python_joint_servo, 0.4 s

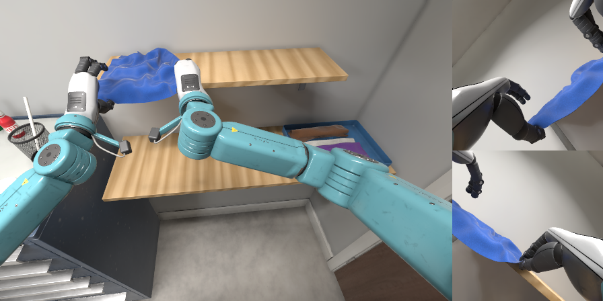R joints 63 8 -70 97 -29 -76 73, 604 32 349, 82 4 -57, 57 2 82, 0, tips 14 42 125, 20 52 126, 5 49 126. L joints 32 39 -35 115 -40 -43 76, 605 228 353, 93 -1 -38, -38 1 -93, 65, tips 15 -7 125, 21 -86 125, 4 -87 125. Torso joints 378. Base. Camera 124 -9 613, 67 -8 -74, -12 -99 0
right.servo_j([1.094, 0.135, -1.219, 1.697, -0.508, -1.334, 1.281])
right.gripper.move(0.000)
right.move_thumb(0.014, 0.042, 0.125)
right.move_index(0.020, 0.052, 0.126)
right.move_middle(0.005, 0.049, 0.126)
left.servo_j([0.555, 0.686, -0.605, 2.002, -0.702, -0.743, 1.334])
left.gripper.move(0.065)
left.move_thumb(0.015, -0.007, 0.125)
left.move_index(0.021, -0.086, 0.125)
left.move_middle(0.004, -0.087, 0.125)
torso.move(0.378)
base.move(0.000, 0.000, 0.000)

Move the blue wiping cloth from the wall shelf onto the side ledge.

right.servo_j([1.091, 0.134, -1.220, 1.693, -0.506, -1.333, 1.283])
right.move_thumb(0.018, 0.066, 0.116)
right.move_index(0.019, 0.034, 0.118)
right.move_middle(0.005, 0.040, 0.122)
left.servo_j([0.574, 0.720, -0.614, 2.053, -0.651, -0.786, 1.309])
left.move_thumb(0.015, -0.008, 0.125)
left.move_middle(0.005, -0.088, 0.125)
